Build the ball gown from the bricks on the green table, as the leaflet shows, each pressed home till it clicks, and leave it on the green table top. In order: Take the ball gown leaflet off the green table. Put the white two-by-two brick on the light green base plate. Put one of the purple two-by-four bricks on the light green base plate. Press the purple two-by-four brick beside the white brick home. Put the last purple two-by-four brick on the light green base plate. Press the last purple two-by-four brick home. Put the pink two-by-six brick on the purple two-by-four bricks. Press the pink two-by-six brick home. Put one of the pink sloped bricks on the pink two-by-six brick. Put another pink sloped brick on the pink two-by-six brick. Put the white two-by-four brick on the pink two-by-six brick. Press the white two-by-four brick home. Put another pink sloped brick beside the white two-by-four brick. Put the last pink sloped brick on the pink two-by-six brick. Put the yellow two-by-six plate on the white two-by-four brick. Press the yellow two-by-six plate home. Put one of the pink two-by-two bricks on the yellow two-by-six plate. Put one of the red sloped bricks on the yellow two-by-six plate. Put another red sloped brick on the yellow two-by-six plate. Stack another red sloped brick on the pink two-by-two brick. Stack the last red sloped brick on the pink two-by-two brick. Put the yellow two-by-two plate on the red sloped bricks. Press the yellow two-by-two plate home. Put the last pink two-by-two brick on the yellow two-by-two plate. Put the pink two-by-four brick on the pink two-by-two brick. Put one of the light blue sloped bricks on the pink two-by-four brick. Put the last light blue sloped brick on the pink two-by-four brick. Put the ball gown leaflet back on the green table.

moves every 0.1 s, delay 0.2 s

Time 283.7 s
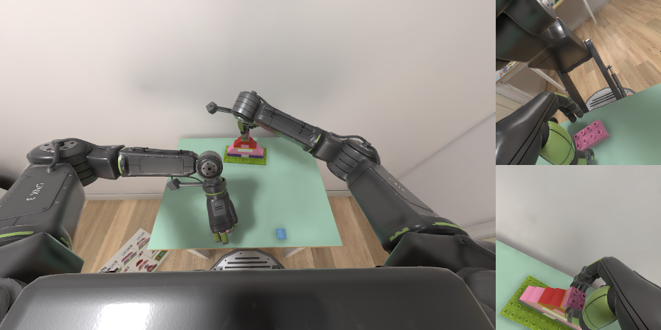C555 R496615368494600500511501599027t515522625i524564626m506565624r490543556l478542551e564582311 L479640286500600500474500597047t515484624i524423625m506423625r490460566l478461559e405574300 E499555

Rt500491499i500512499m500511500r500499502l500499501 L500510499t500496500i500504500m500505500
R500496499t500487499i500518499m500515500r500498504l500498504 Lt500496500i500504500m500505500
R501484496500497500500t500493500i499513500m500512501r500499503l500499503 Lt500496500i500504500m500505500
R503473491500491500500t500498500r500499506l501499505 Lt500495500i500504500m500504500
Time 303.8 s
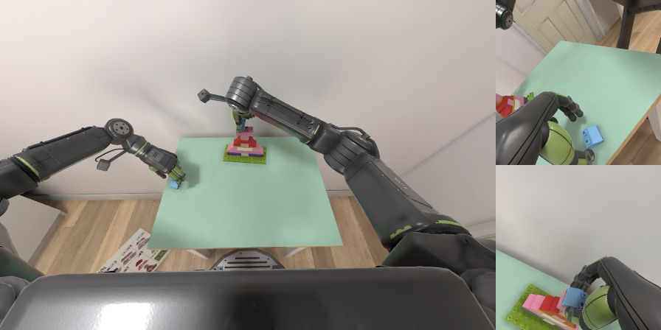C555 R492605369494600504509497600026t515524624i524565625m506565624r490543555l478541551e561578313 L428636329500600500404500528054t515488624i524419625m507418625r490459566l479461559e379566274 E499555

R501506498
R501507498
R500507498
R500508498
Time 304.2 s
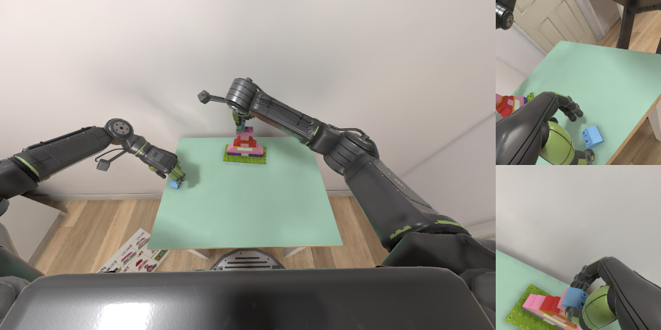C555 R492606369494600504509497600026t515524624i524565625m506565624r490543555l478541551e562578313 L428636329500600500404500528054t515488624i524419625m507418625r490459566l479461559e379566274 E499555

R501509498
R501510498
R500512498
R501513498
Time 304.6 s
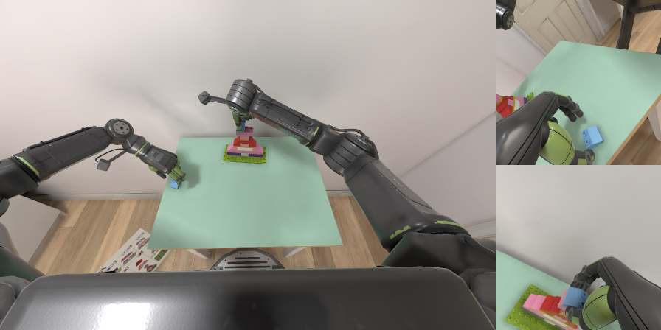C555 R492606369493600504509496599025t515524624i524565625m506565624r490543555l478541551e561578313 L428636329500600500404500528054t515488624i524419625m507418625r490459566l479461559e379566275 E499555

R501499499500500500500
hold
R500500499500500500500
hold
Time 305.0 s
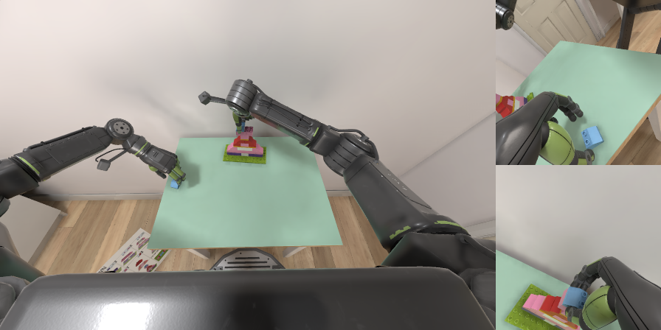C555 R492606369494600504509497599026t515524624i524565625m506565624r490543555l478541551e561578313 L428636329500600500404500528054t515488624i524419625m507418625r490459566l479461559e379566274 E499555

hold
hold
R501500497
R501500497499500500500
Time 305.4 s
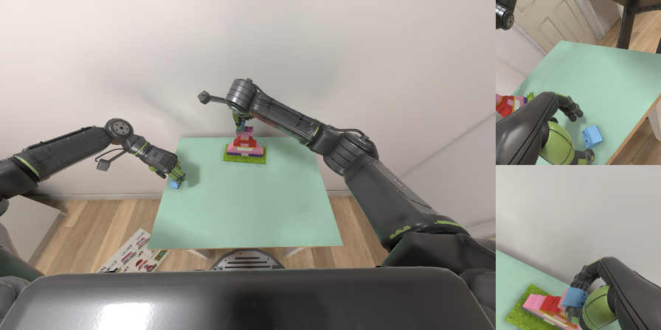C555 R492606369494600504509497599026t515524624i524565625m506565624r490543555l478541551e561578312 L428636328500600500404500528054t515488624i524419625m507418625r490459566l479461559e379566274 E499555

hold
hold
R501499499t501521494i498491497m500491497 L502509500t500495500i500505500m500504500
R501498499t500507498i499497499m500497499 L502518500
